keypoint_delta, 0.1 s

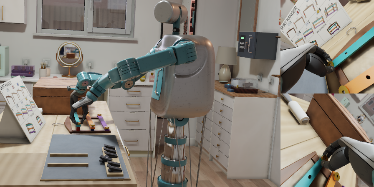R -369 470 2273, 0 100 0, -44 -1 90, 16, tips 15 33 123, 23 63 125, 7 65 125. L -294 470 1962, 0 100 -1, 97 1 24, 14, tips 19 -33 124, 25 -64 125, 6 -60 125. Base. Camera 530, 1 15 99, 100 -5 0

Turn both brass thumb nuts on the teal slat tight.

R500500499494500512507500486t501515495i499493498m500490496 L500499502488500497513500504t497473489i497517494m500511495 B500500500
